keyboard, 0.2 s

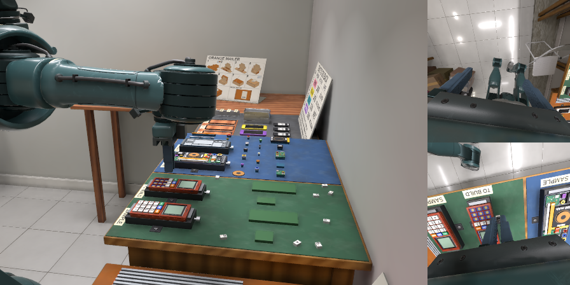R -111 372 848, 0 100 1, 12 -1 99, 9. L -560 158 1051, 0 100 0, 88 0 -47, 110. Base. Camera 428, 0 34 94, 100 0 0

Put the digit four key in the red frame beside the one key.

R> r1 s5 e20 x1
